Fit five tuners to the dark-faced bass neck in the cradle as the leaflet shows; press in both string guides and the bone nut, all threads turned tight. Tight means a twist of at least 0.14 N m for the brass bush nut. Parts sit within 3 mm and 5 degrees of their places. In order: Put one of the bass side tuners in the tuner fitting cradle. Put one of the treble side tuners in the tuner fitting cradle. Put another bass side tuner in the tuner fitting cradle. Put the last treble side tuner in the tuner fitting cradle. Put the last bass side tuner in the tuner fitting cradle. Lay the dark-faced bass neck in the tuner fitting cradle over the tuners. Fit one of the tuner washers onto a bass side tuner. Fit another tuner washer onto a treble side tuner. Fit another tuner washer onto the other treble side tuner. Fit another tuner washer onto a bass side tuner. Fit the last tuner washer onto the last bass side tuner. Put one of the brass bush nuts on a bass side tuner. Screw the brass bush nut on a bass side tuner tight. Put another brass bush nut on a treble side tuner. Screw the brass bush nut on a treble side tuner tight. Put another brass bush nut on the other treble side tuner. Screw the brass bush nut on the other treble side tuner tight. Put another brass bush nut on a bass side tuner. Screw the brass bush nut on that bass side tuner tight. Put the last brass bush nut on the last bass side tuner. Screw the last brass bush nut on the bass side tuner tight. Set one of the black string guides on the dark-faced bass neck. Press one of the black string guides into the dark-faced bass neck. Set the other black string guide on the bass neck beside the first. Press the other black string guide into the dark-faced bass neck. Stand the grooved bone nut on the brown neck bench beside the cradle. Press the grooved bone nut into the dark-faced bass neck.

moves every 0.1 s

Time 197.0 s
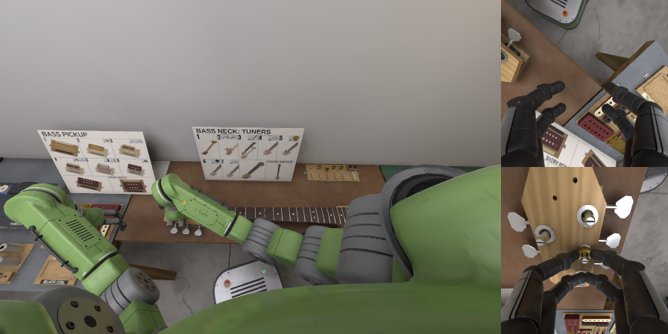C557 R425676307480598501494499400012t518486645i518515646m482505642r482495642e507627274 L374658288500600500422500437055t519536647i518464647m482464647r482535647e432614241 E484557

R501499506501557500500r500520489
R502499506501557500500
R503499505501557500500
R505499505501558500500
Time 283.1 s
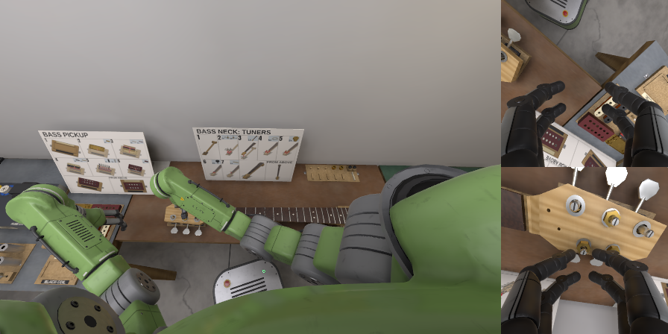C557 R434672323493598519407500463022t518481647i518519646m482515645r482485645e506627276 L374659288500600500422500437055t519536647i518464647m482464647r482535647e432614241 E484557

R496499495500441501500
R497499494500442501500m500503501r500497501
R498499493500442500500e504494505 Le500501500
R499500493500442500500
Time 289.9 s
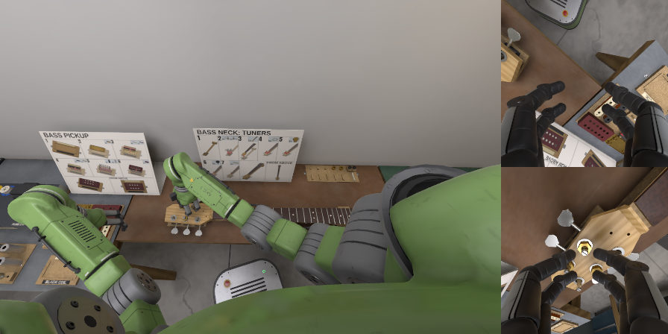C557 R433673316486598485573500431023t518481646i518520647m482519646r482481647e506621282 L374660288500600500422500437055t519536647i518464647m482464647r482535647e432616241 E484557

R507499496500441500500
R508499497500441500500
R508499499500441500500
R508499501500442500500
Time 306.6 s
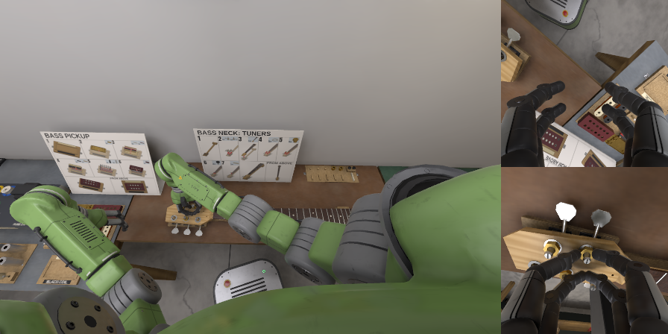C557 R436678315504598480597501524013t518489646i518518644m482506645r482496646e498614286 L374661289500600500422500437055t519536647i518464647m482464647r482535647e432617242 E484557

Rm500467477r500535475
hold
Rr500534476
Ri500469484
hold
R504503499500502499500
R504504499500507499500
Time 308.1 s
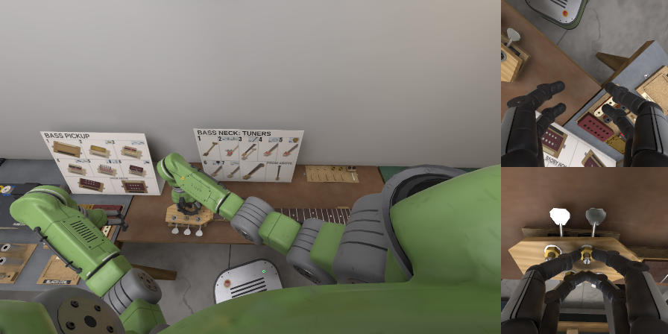C557 R436679315501598480600501507012t517489646i518517644m482506645r482496645e500616285 L374661289500600500422500437055t519536647i518464647m482464647r482535647e433617242 E484557

hold
hold
R501499500500500500500t502526486i499469485
Ri499469485
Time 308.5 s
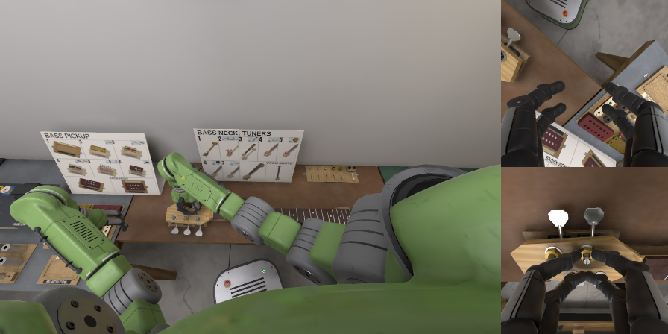C557 R436678315500598480600500502012t517489646i518517644m482506645r482496645e500616285 L374661289500600500422500437055t519536647i518464647m482464647r482535647e433617241 E484557

Ri498469485
Rt501523487i498470485m500469479r500533477
Rt500517490
R501500500500500500500i500470484m500468478
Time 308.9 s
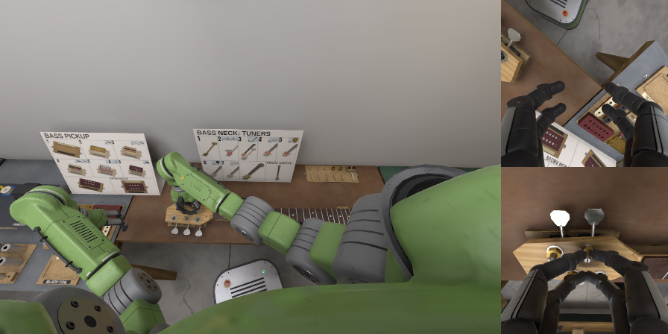C557 R435678316500598480600501502005t518496643i518516644m482506645r482496645e499615285 L374660288500600500422500437055t519536647i518464647m482464647r482535647e432617242 E484557

Rt500518490i500469484r500533476
Rm500469478r500532476
Rt500518489
R501500499i500469483m500470478r500531476
R501499499500500500500m500471478
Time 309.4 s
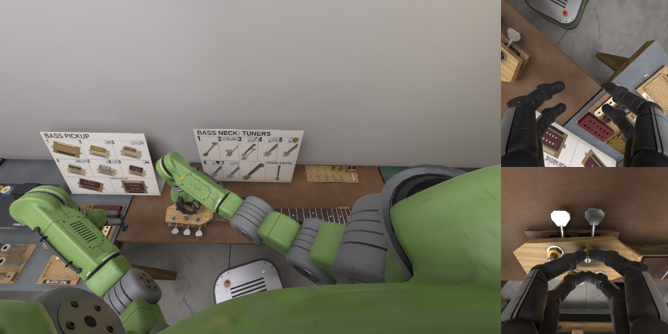C557 R435677316500598480600500503005t518495643i518517645m482506645r482497645e499615285 L374660288500600500422500437055t519536647i518464647m482464647r482535647e432617241 E484557

Rr500530476
Rm500472479r500529477
Rm500473479r500528477
Rt500517490i500470484m500475481r500525480
Rt500508495i500479491m500487491r500512490
Rt500494501i500494499m500508501r500489501
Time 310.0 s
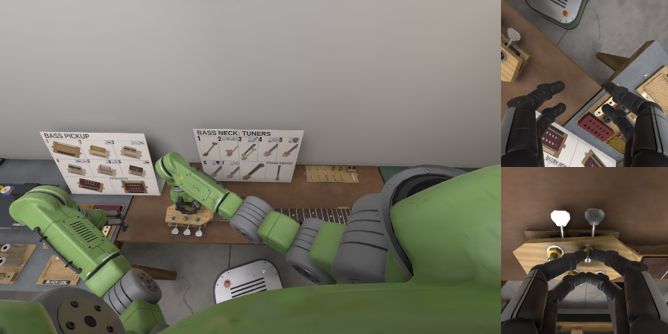C557 R435677315501598480600500503005t518495644i518517645m482506642r482497642e499615285 L374660288500600500422500437055t519536647i518464647m482464647r482535647e432617241 E484557

Rt500485503i500503502m500521505r500477505
Rt500484503i500504502m500521505r500477505
Rt500487503i500505502m500514504r500485504
R502498499499501500500t500496501m500503501r500496501
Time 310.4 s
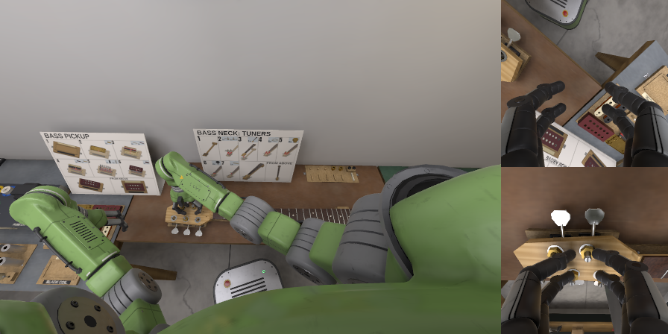C557 R435677315500598480600500503021t518481646i518518646m482524646r482476646e499615285 L374660288500600500422500437055t519536647i518464647m482464647r482535647e432617241 E484557

R504492498499503499500t500501500m500498500r500501500
R507483498499503499500m500497500r500503500
R509475499500504500500i500499500m500497500r500503500
R514472502500508500500r500503500
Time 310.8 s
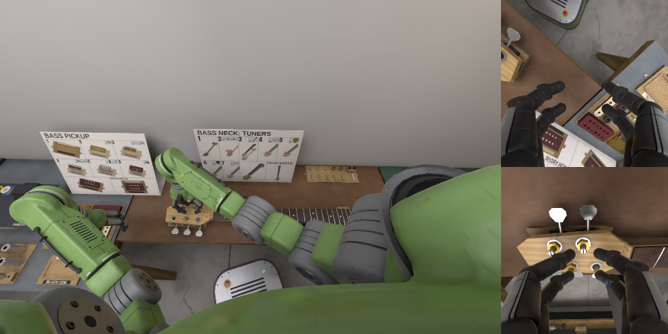C557 R437672315500598479600499499025t518480647i518521647m482524647r482476647e501614284 L374661288500600500422500437055t519536647i518464647m482464647r482535647e433617241 E484557

R526477506501517500500m500498500
R541486510501526499500r500502500
R554493514501534499500
R561495516501540499500m500499500
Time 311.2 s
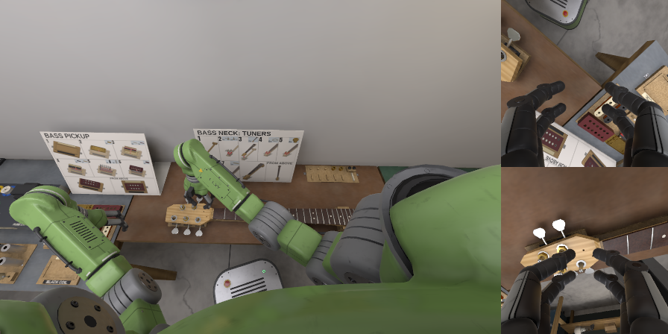C557 R452664319493598482593500464023t518480647i518520647m482522647r482479647e514617281 L374661288501600500422501437055t519536647i518464647m482464647r482535647e433617241 E484557

R563497516501542498500m500499500
R563497516501542498500m500499500r500501500
R562497517501542498500m500499500
R563497517500542497500m500499500
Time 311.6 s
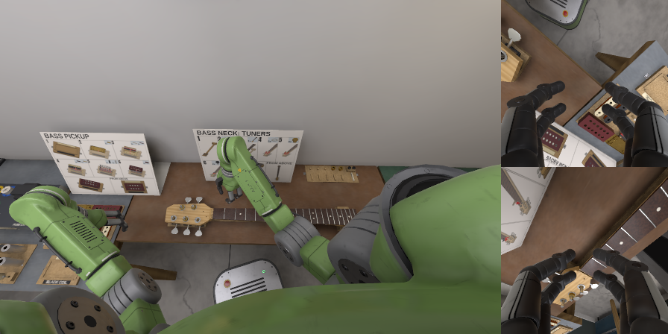C557 R478662327485598491555501416023t518480647i518520647m482521647r482479647e530623273 L374660288500600500422500437055t519536647i518464647m482464647r482535647e432617241 E484557

R563498517500542497500
R562498516500542497500
R562497516500542497500
R563497517500542497500
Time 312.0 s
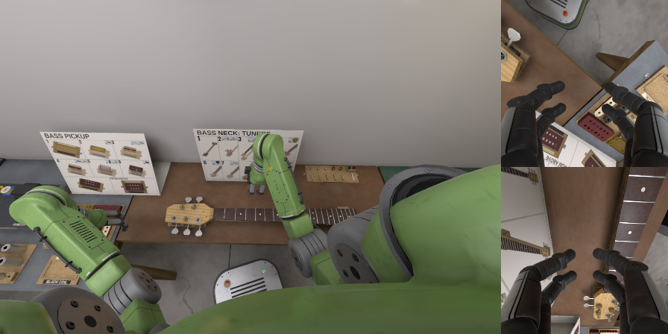C557 R504661335485599501497500400023t518480647i518520647m482520647r482480647e538626266 L374660288500600500422500437055t519536647i518464647m482464647r482535647e432617241 E484557

R563498517499542497500e507499497
R562497517499542497500e506497501
R562497517499542497500e505499506
R562498517499541497500e505501512
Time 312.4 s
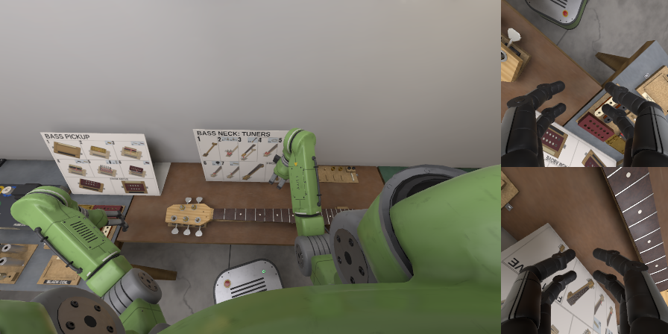C557 R526660341489599506446499416023t518480647i518520647m482520647r482480647e541626266 L374661288500600500422500437055t519536647i518464647m482464647r482535647e432617241 E484557

R562500518499538497500e507500516
R562502518499536498500
R562503519499533498500
R561505520499530498500
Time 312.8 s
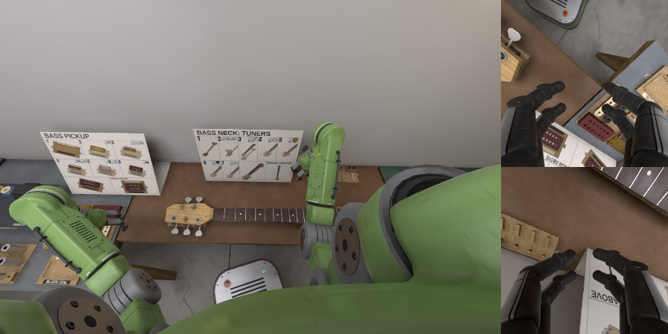C557 R555660350496600508408499461023t518480647i518520647m482520647r482480647e545626274 L374660288500600500422500437055t519536647i518464647m482464647r482535647e432617241 E484557

R561508521499526498500
R561512521500521499500
R559515521500515499500
R558517521500510499500
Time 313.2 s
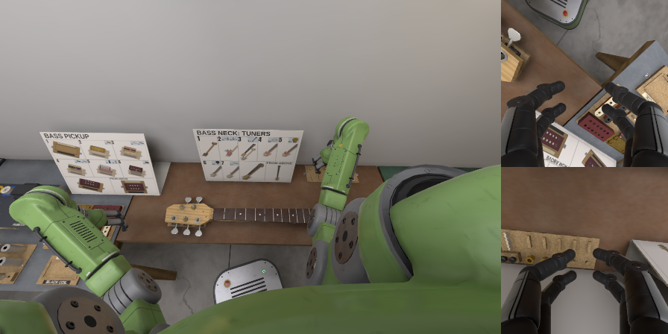C557 R580665359499600507400499491023t518480647i518520647m482520647r482480647e553626286 L374660288500600500422500437055t519536647i518464647m482464647r482535647e432617241 E484557

R554518521501508499500
R547519518501506499500
R535520513501504498500
R523521508
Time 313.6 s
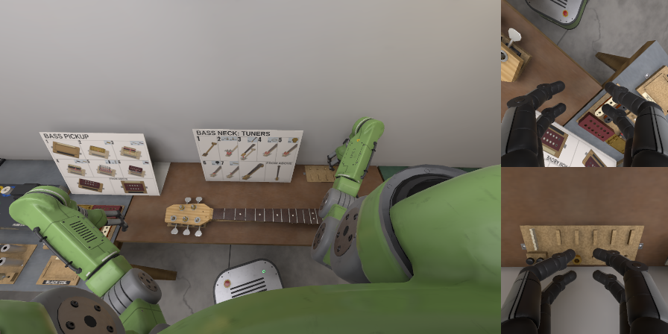C557 R600674367499600507400499500023t518480647i518520647m482520647r482480647e563623296 L374660288500600500422500437055t519536647i518464647m482464647r482535647e431617241 E484557

R511521504501501499500
R504519501
R501511499
hold
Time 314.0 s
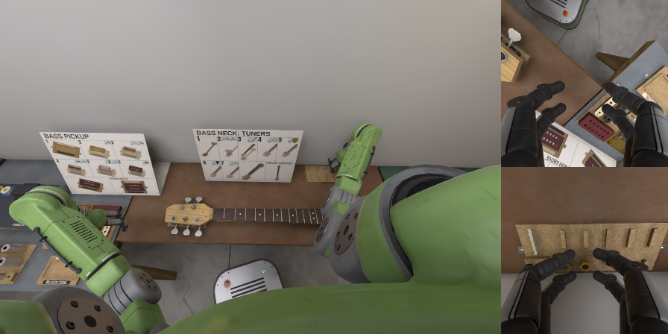C557 R603681368500600507400500501023t518480647i518520647m482520647r482480647e564623297 L374660288500600500422500437055t519536647i518464647m482464647r482535647e432617241 E484557

hold
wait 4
R499499499
hold
hold
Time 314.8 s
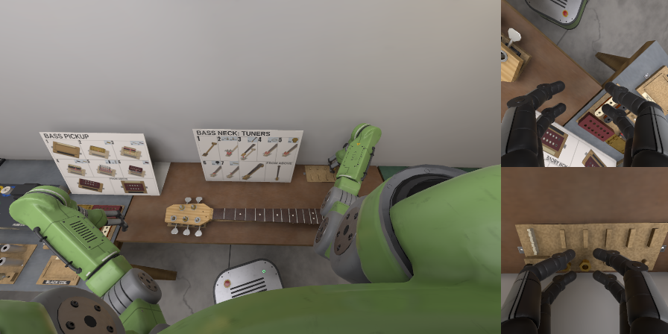C557 R603681368500600508400500501023t518480647i518520647m482520647r482480647e564624297 L374660288500600500422500437055t519536647i518464647m482464647r482535647e432617241 E484557

R499503499500502500500e499508500
R498507499500504500500
R498509499500504500500
R500507500501504500500
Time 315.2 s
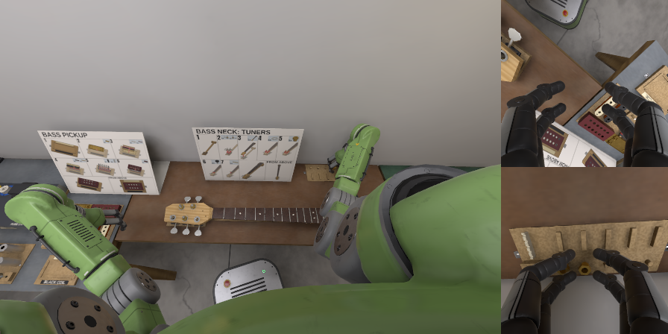C557 R602682369501600508400500505023t518480647i518520647m482520647r482480647e564624297 L374658288500600500422500437055t519536647i518464647m482464647r482535647e431616241 E484557

R500508499
R499507499
R499505499
R500503498
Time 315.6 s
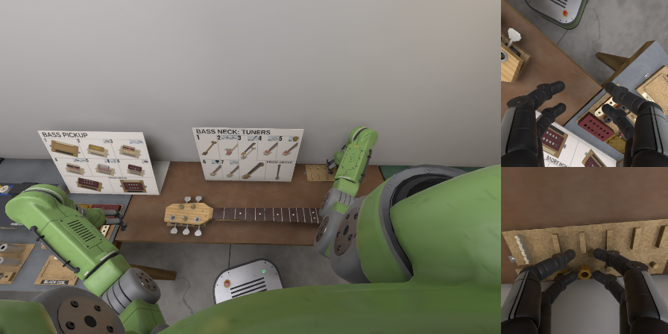C557 R602685369501600508400500507023t518480647i518520647m482520647r482482646e564625297 L374658288500600500422500437055t519536647i518464647m482464647r482535647e432616241 E484557

hold
hold
Rt500503500i500496499m500497500r500501500
Rt500505500i500494499m500495500r500504500
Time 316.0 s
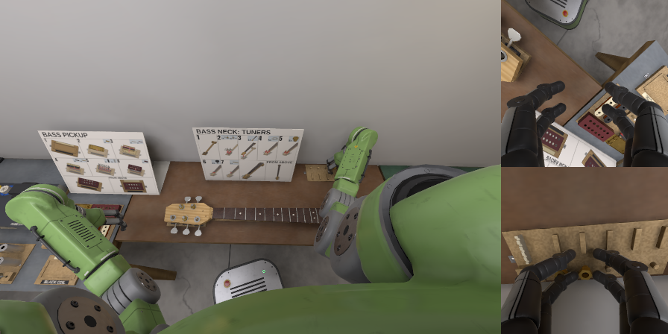C557 R602685369501600508400500507020t518482647i518518647m482519647r482483646e564625296 L374658288500600500422500437055t519536647i518464647m482464647r482535647e432616241 E484557

Rt500505500
Ri500498500m500499500r500499501
Rt500502499i500496499m500494498r500504499
Rt500503498i500494497m500491496r500507497
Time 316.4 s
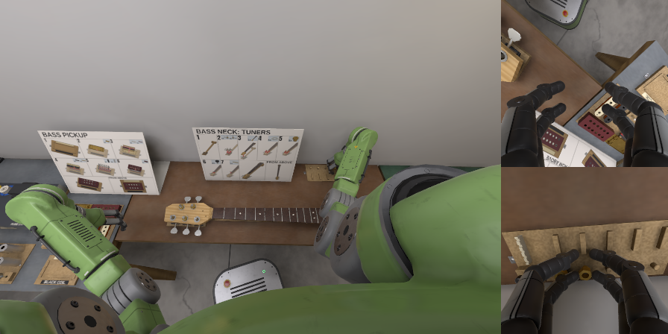C557 R602685369501600508400500507011t518486646i518513646m482518647r482484646e564625296 L374658288500600500422500437055t519536647i518464647m482464647r482535647e431616241 E484557

hold
R500500499t500504499i500494498m500490497r500509497
hold
Ri500498500
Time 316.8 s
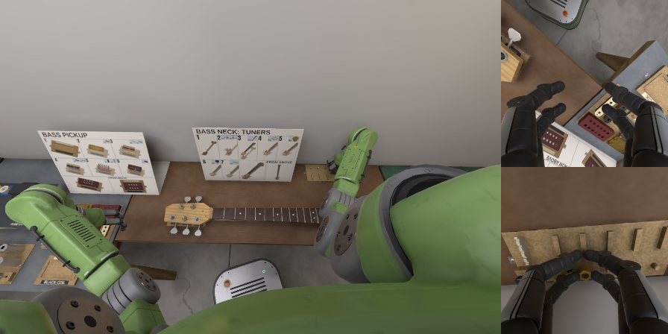C557 R602686369501600508400500507000t518491645i518507643m482517646r482485646e564625296 L374658288500600500422500437055t519536647i518464647m482464647r482535647e431616241 E484557

hold
hold
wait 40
R500490499
R499481499
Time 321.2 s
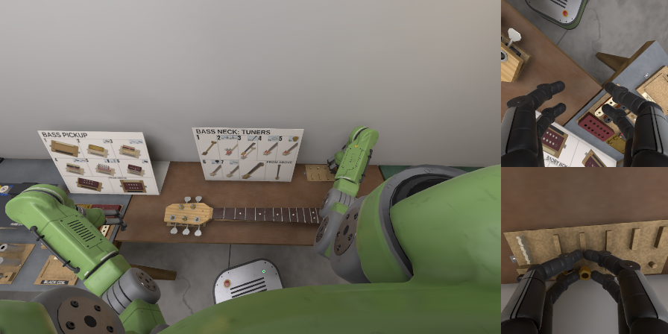C557 R602684368501600508400500507000t518491645i518507643m482516646r482485646e563625296 L374658288500600500422500437055t519536647i518464647m482464647r482535647e431616241 E484557

R497476498500499500500
R492477496500498500500t500499500i500502501m500493498r500507498
R483478494500496500500i500500501m500491497r500508497
R473479490499494500500t501500500i500499500
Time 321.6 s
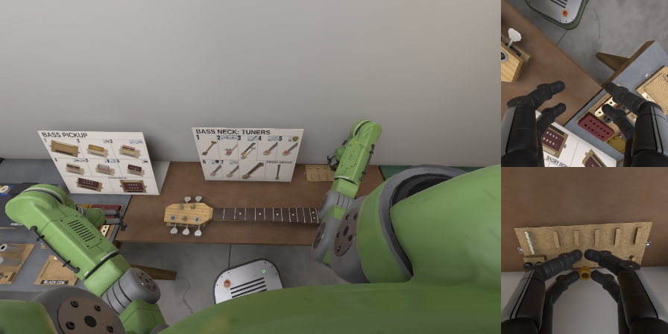C557 R597674367501600508400500503001t518490645i518508644m482516646r482485646e561625295 L374658288500600500422500437055t519536647i518464647m482464647r482535647e431616241 E484557

R460480485499491500500t500501500
R449481481500488500500i500499499
R443481479500487500500
R441481478499487501500
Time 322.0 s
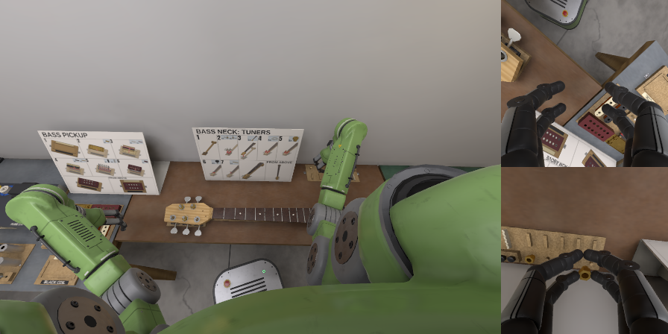C557 R579667360501600509401502489000t518491645i518506644m482516646r482485646e552627286 L374658288500600500422500437055t519536647i518464647m482464647r482535647e431616241 E484557

R439484478499488501500
R439488478499489501500
R438491478499490501500
R438492477499491501500
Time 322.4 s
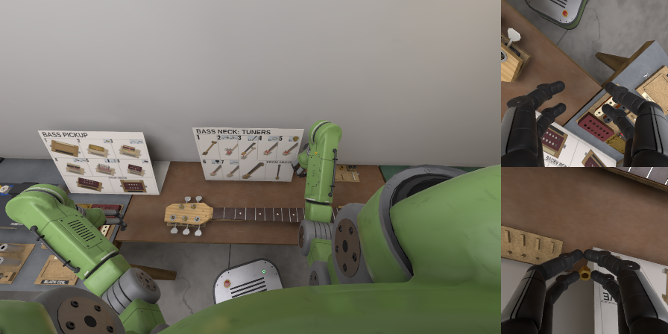C557 R550661350499600508404502471000t518491645i518506643m482516646r482485646e544628275 L374659288500600500422500437055t519536647i518464647m482464647r482535647e432616241 E484557

R437494477499492501500
R438496477499493501500
R438498477499494501500
R438499477499494501500
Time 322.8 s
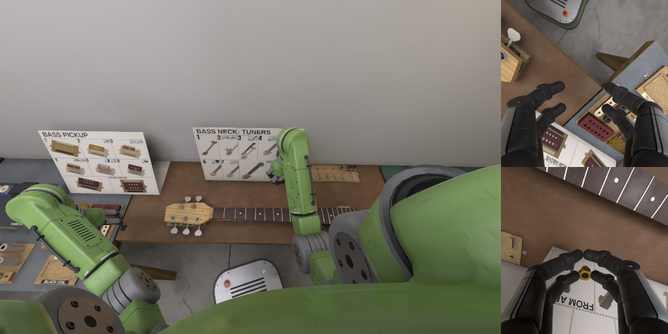C557 R524659341499600508407502462000t518491645i518506643m482516646r482485646e540628268 L374659288500600500422500437055t519536647i518464647m482464647r482535647e432616242 E484557

R438500477499494501500
R438501477499495502500
R438500477500495502500
R437500477500495501500
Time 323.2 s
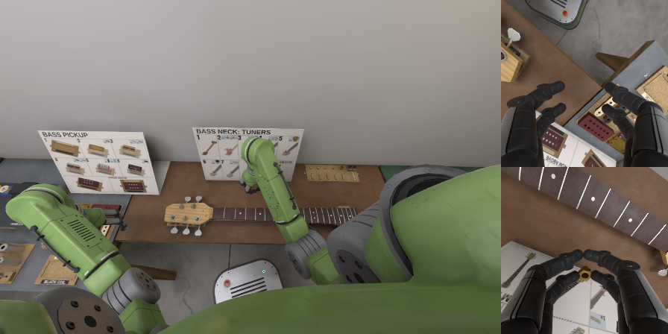C557 R497659331498600508411501455000t518491645i518506643m482516646r482485646e536629267 L374659288500600500422500437055t519536647i518464647m482464647r482535647e432616242 E484557

R437500477500495501500
R438500477499495501500
R438500476499495501500
R438499477500495502500
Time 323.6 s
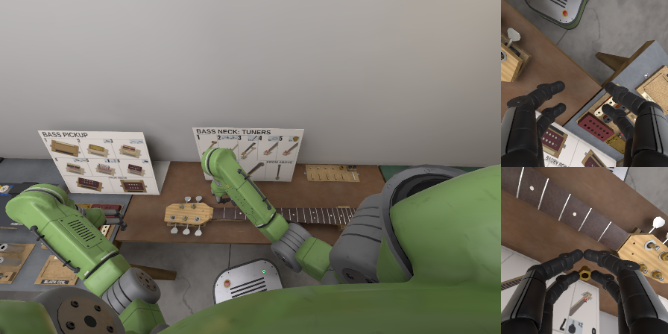C557 R471660322498600507414502449000t518491645i518506643m482516646r482485646e527629271 L374659288500600500422500437055t519536647i518464647m482464647r482535647e432616241 E484557

R438499477500495502500
R438499477500495501500
R438499477500494501500
R439499477500494501500
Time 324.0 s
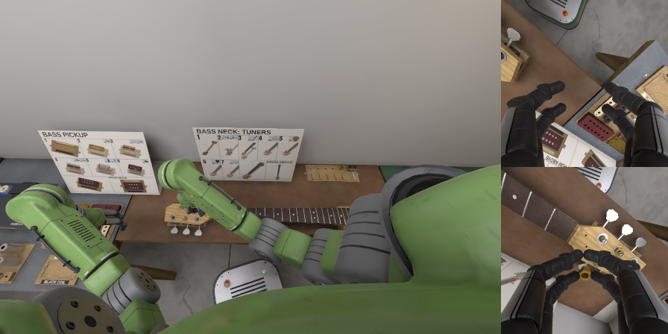C557 R448660314497600507418502444000t518491645i518506643m482516646r482485646e511628274 L374659288500600500422500437055t519536647i518464647m482464647r482535647e432616241 E484557

R441499477500495502500
R445500479500496502500
R456505483500497502500
R468511487500497502500
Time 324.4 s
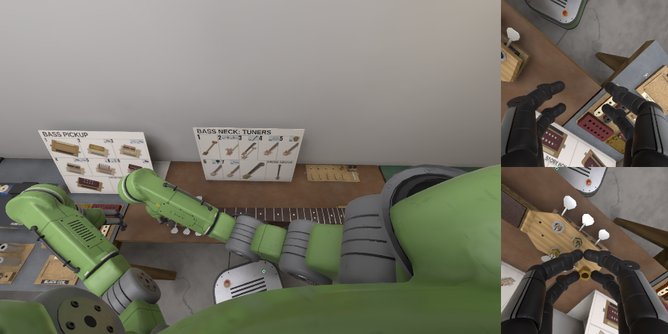C557 R424662305497600506421501438000t518491645i518506643m482516646r482485646e496623275 L374659288500600500422500437055t519536647i518464647m482464647r482535647e433616241 E484557

R482517492
R493519496
R499513498
R501504499500500501500
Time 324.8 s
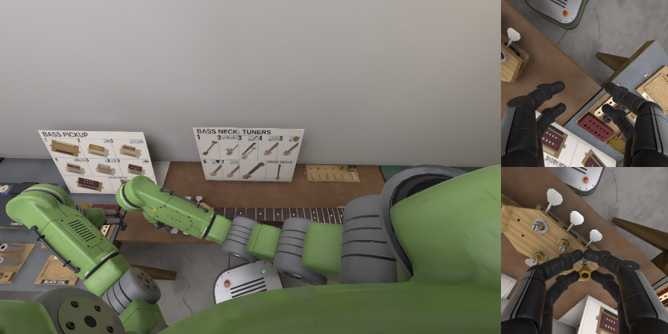C557 R420668304496600506422500437000t518491645i518506643m482516646r482485646e494623274 L374659288500600500422500437055t519536647i518464647m482464647r482535647e432616241 E484557

hold
hold
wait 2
R502499500
R503499501
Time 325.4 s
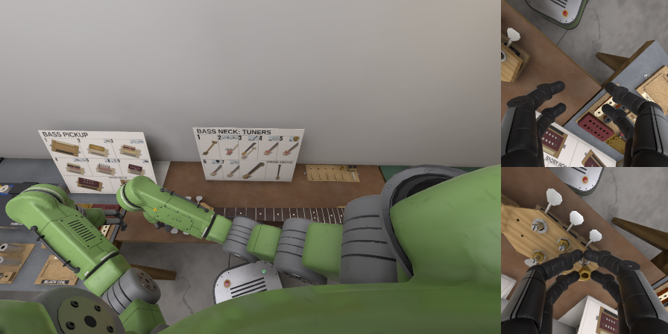C557 R420668304495600506422500437000t518491645i518506643m482516646r482485646e494623274 L374659288500600500422500437055t519536647i518464647m482464647r482535647e432616241 E484557

hold
hold
hold
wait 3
R501501498
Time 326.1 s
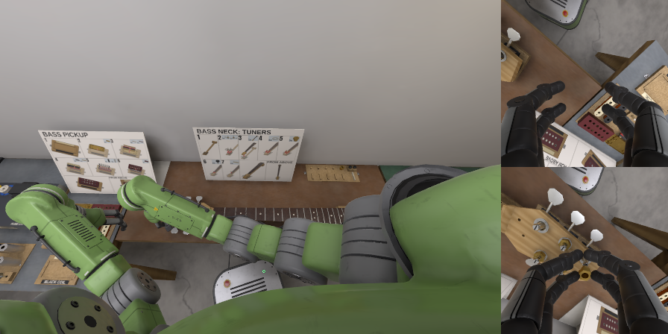C557 R420668304495600506422500437000t518491645i518506643m482516646r482485646e494623274 L374659288500600500422500437055t519536647i518464647m482464647r482535647e432616241 E484557

R501503497
R501504498
R501503499
R501502500
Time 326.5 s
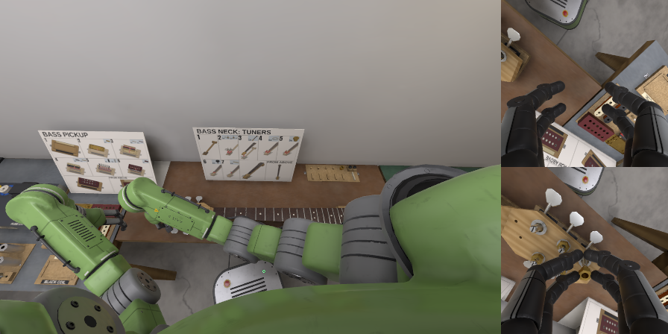C557 R420670303496600506422500437000t518491645i518506643m482516646r482485646e494624274 L374659288500600500422500437055t519536647i518464647m482464647r482535647e432616241 E484557

R501501500
R501501500
R501501499
hold
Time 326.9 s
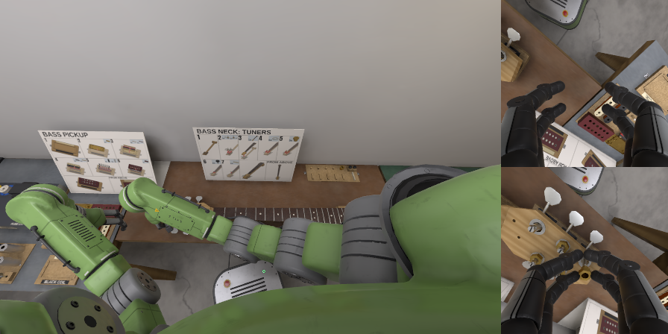C557 R420670304495600506422500437000t518491645i518506643m482516646r482485646e494624274 L374659288500600500422500437055t519536647i518464647m482464647r482535647e432616241 E484557

R502501498
R502504498
R501508499
R501509500
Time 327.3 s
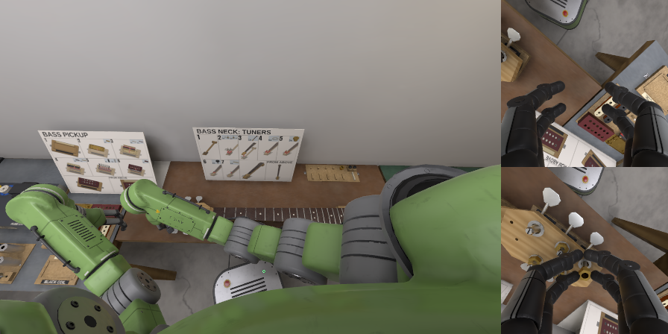C557 R420672303496600506422500437000t518491645i518506643m482516646r482485646e495624274 L374659288500600500422500437055t519536647i518464647m482464647r482535647e432616241 E484557

R501508500
R501506500
R501503500
R501502500
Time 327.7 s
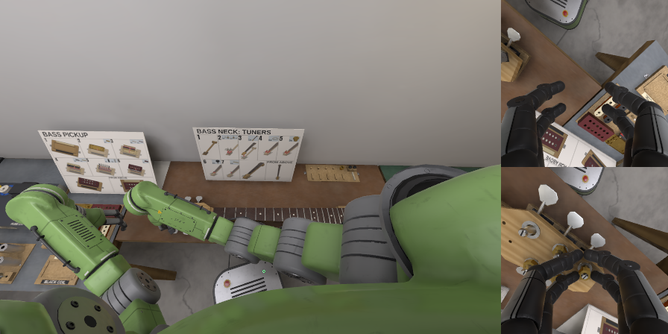C557 R420675304496600506422500437000t518491645i518506643m482516646r482485646e495625274 L374659288500600500422500437055t519536647i518464647m482464647r482535647e432616241 E484557

R500501499
hold
R501500499
R502500499
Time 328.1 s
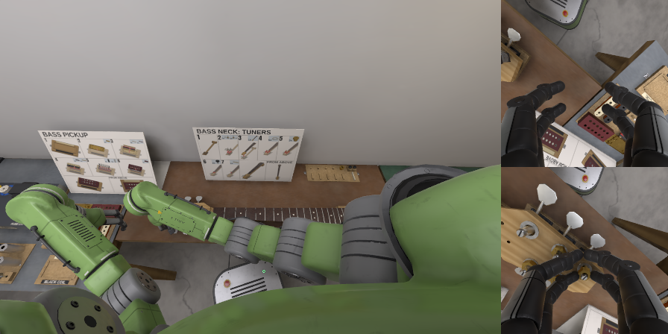C557 R420676304495600506422500438000t518491645i518506643m482516646r482484646e495625274 L374659288500600500422500437055t519536647i518464647m482464647r482535647e432616241 E484557

R502500500
R502501500
R501503499500504500500
R498502497500524500500
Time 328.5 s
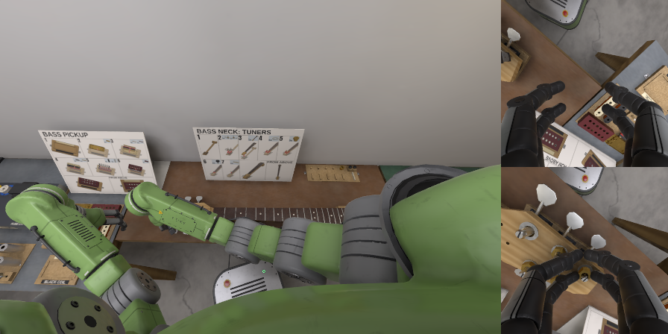C557 R420677304496600506422500438000t518491645i518506643m482516646r482484646e495625274 L374659288500600500422500437055t519536647i518464647m482464647r482535647e432616241 E484557

R494501496500546500500
R492501497500557500500
R492501498500559500500
R492501500500559500500
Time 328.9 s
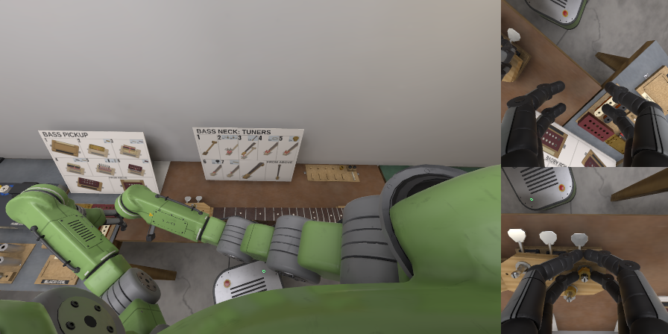C557 R417677303501600508400501510000t518491645i518506643m482516646r482484646e489621274 L374659289500600500422500437055t519536647i518464647m482464647r482535647e432616242 E484557

R493501502500556500500
R496500502500536501500
hold
hold
